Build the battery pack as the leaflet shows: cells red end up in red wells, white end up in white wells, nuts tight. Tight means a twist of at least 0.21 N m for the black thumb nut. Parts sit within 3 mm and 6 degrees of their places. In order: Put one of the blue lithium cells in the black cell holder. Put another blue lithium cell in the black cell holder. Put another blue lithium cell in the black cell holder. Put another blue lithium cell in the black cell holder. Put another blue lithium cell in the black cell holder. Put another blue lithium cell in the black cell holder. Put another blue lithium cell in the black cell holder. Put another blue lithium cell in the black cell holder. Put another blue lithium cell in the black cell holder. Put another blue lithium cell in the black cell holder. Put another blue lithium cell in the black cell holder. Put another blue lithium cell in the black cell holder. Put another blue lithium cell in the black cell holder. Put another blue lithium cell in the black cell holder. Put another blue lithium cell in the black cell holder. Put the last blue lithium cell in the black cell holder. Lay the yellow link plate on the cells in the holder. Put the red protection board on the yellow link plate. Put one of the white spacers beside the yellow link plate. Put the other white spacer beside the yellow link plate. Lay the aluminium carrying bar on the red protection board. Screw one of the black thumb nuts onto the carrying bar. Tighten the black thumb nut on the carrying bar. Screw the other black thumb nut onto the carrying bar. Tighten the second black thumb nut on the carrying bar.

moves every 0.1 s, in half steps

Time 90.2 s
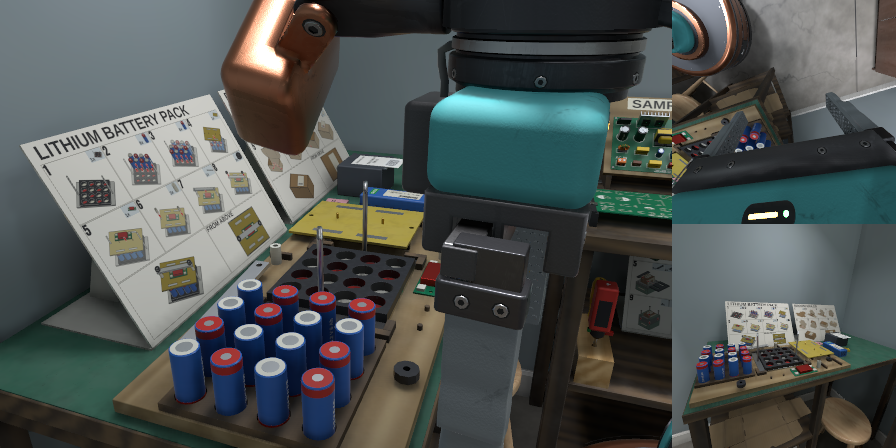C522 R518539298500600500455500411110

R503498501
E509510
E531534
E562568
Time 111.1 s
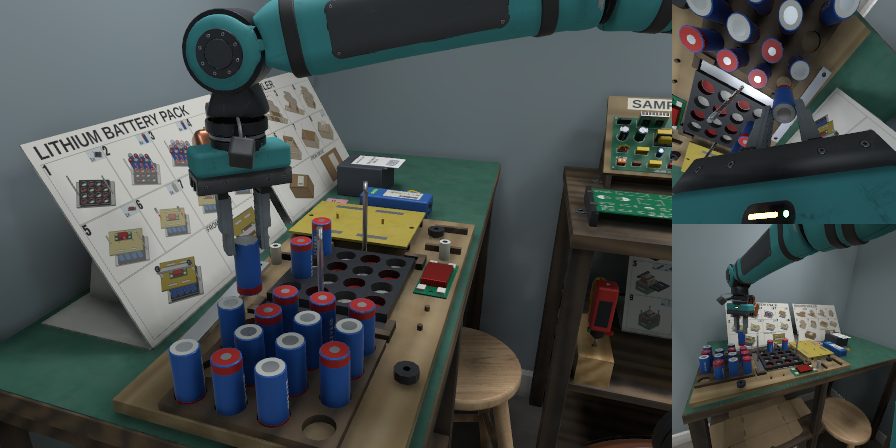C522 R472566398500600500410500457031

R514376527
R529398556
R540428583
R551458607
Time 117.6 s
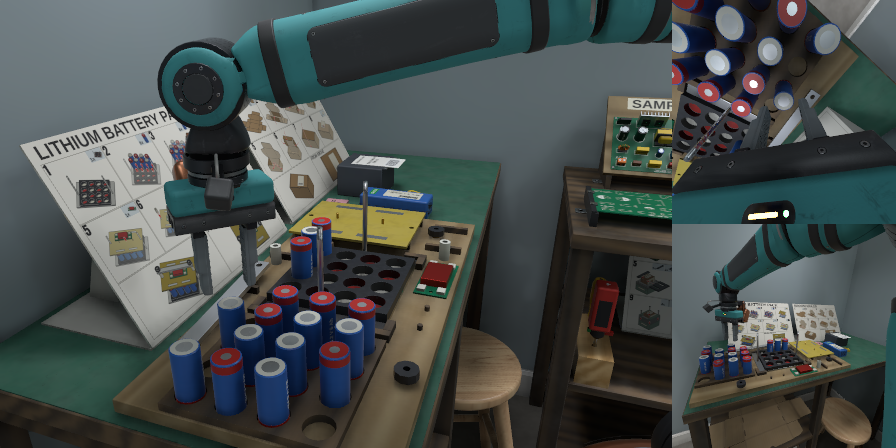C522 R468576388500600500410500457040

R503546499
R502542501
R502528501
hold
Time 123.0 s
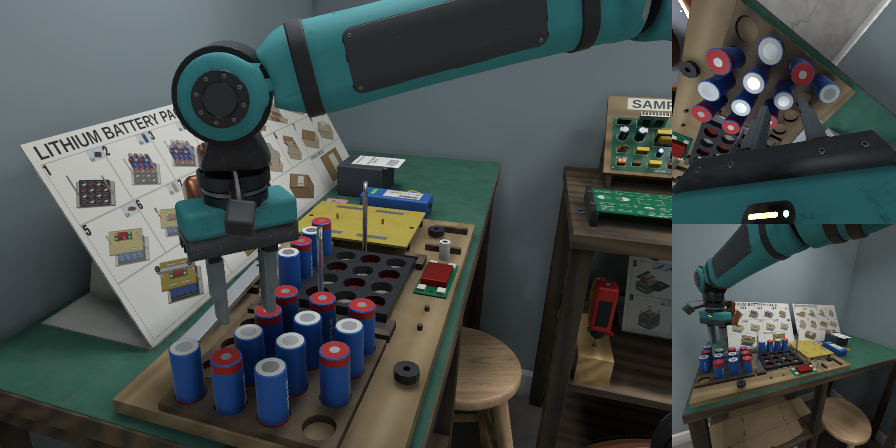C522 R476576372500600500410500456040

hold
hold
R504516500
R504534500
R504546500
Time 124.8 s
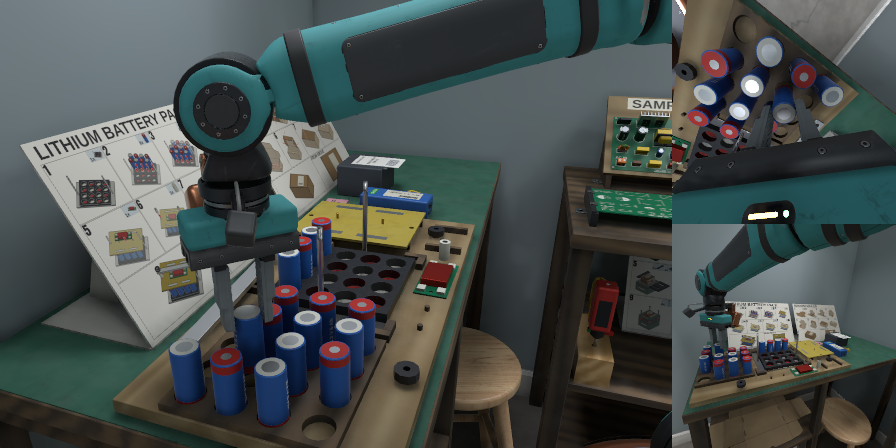C522 R476578372500600500410500457031

R506394512499498502500
R510386529499496502500
R523410567500492500500
R537446601500490500500
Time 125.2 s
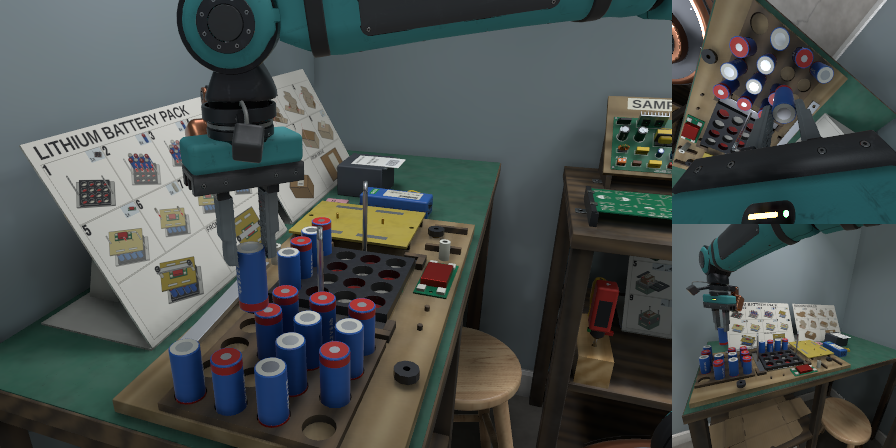C522 R478560379500600500411500454031

R546478626500488500500
R549490634500488500500
R550496637502486501500
R550496637502486501500
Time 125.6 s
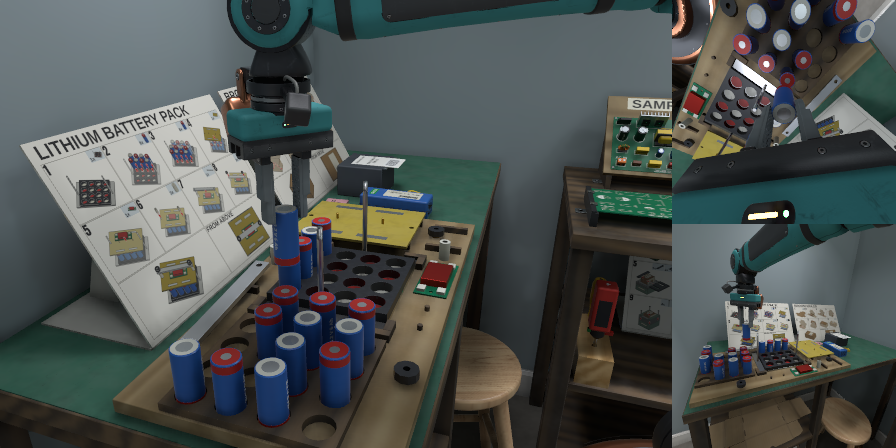C522 R486559401500600499415499448031

R553498637503486499500
R556498637503486499500
R558498634503486499500
R559500633502486501500
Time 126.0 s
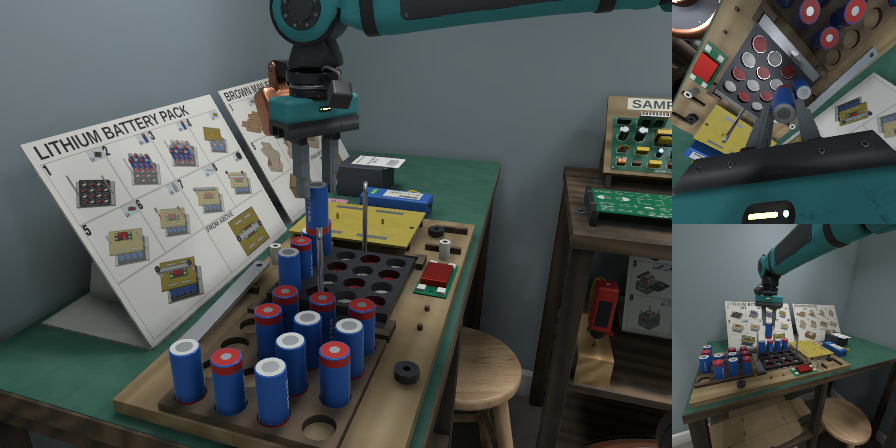C522 R494559421500600500419500441031

R557508630500486500500
R555520624500488500500
R543550595501490498500
R529578562
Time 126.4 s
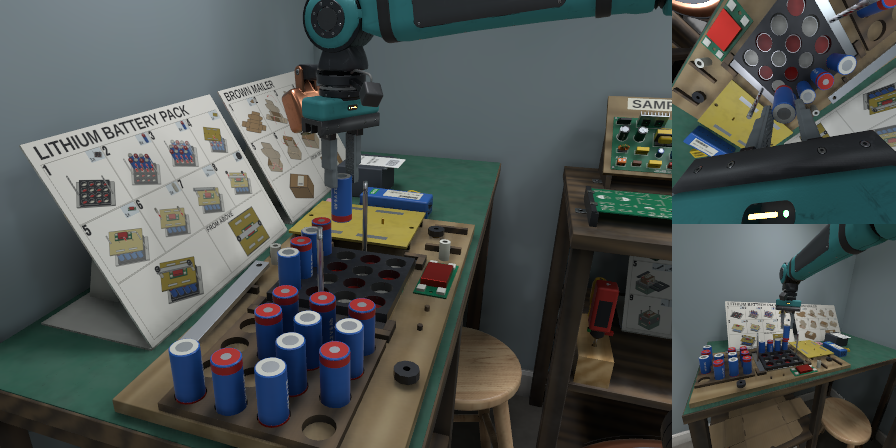C522 R503564443500600499424499435031

R516588531503496500500
R507580511
R503550503
hold
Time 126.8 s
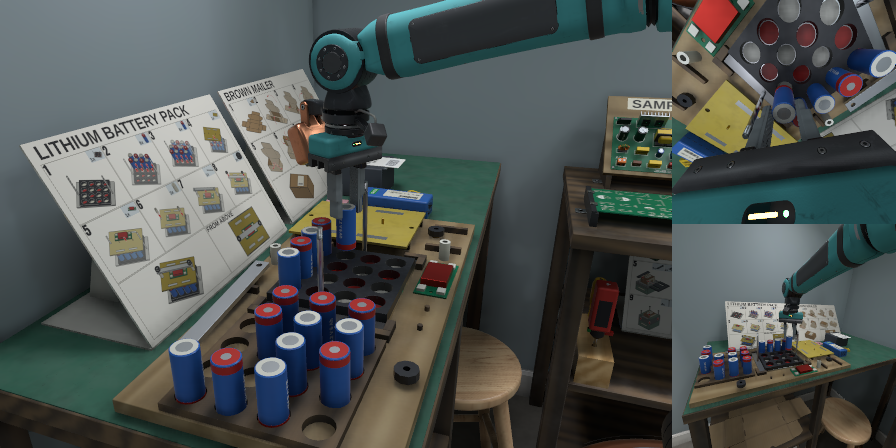C522 R504576446500600500424500434031

hold
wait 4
R500498497
hold
hold
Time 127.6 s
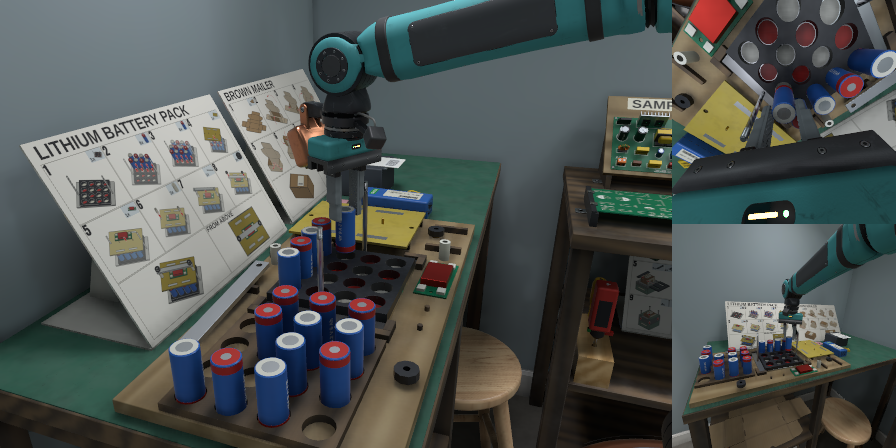C522 R504577445500600500424500435031

hold
R504508498
R504522498
R503530497
R501530498
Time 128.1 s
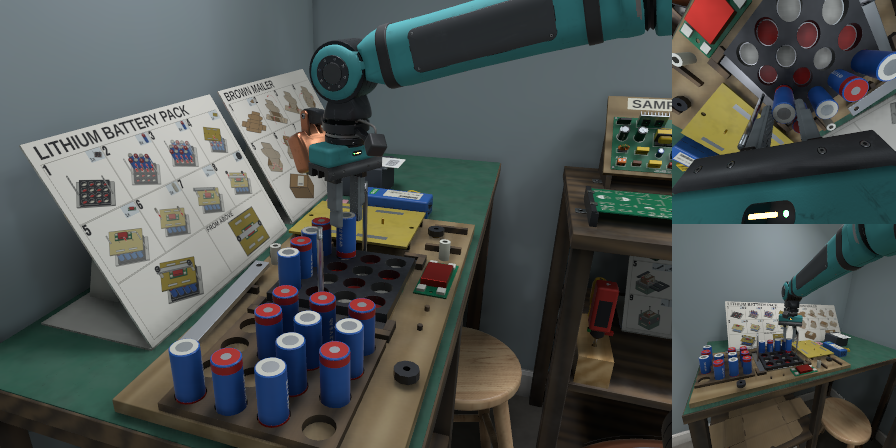C522 R504579445500600500424500434031

R501520498
hold
hold
hold
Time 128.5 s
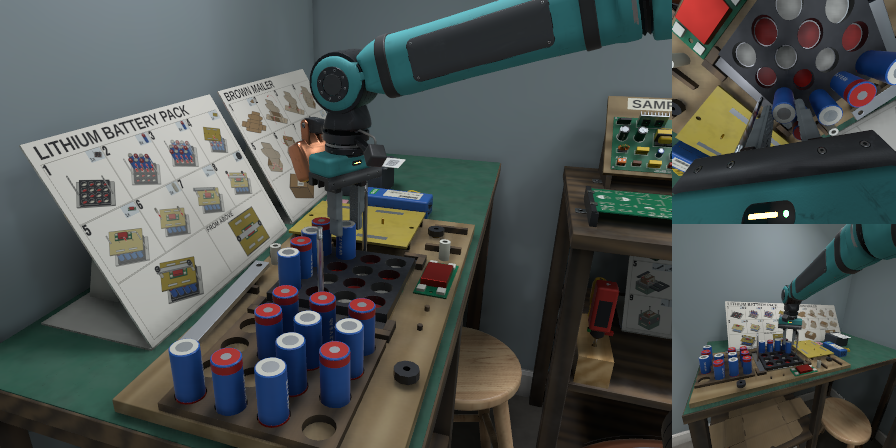C522 R504583445500600500424500435031

R501498498500500500510
R501498498500500500509
R501494498
R501472498
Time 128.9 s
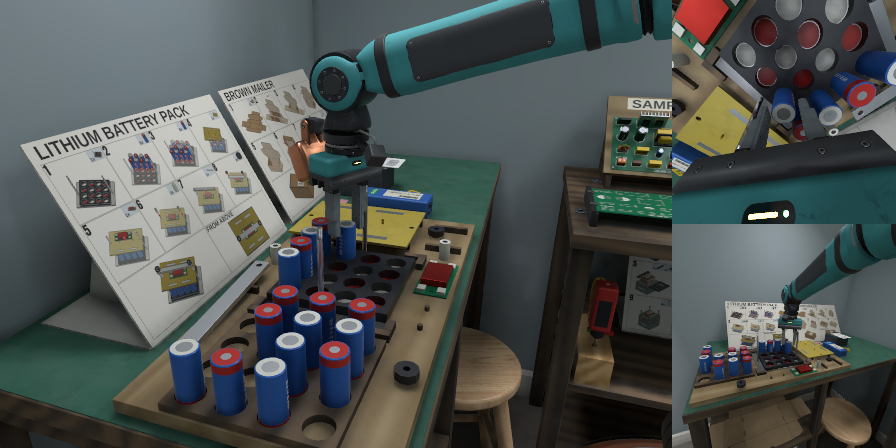C522 R504583445500600500424500435040

R498448493
R485434468500504500500
R469436438500506500500
R453456410500508500500
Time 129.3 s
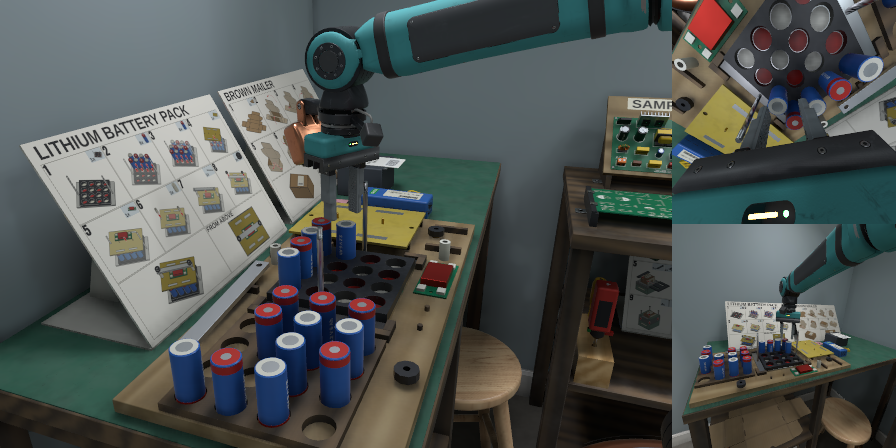C522 R502574441500600500423500436040

R445478394500510500500
R440492387500510500500
R440498383500512500500
R443498381499512502500
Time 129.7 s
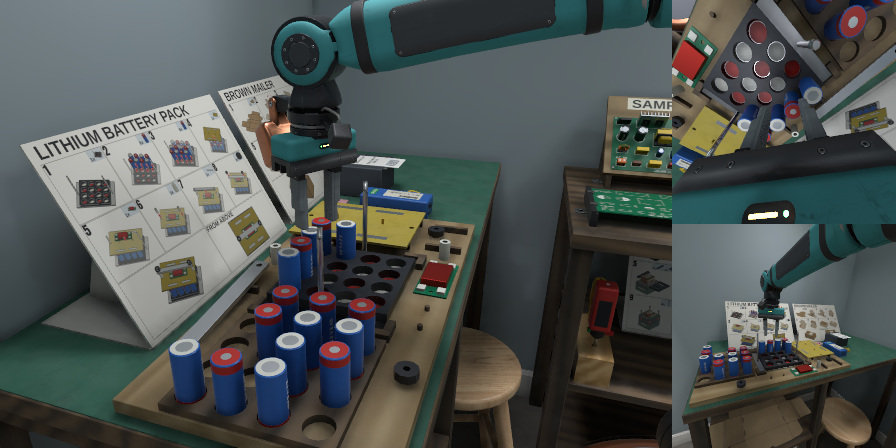C522 R492571423500600501420501440040

R446498378499512502500
R453498376497510500500
R455498375497510501500
R462498374497510501500
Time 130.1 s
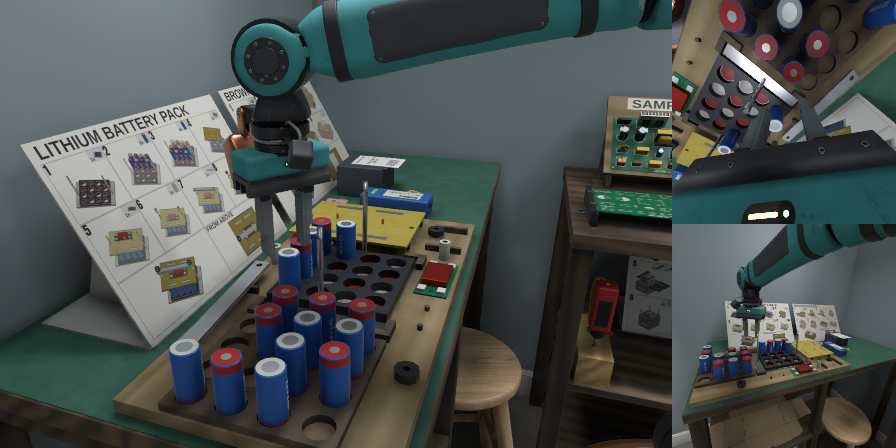C522 R483571402500600500416500446040

R465498373499512502500
R467498371500512500500
R468498371500512500500
R467500373497510501500
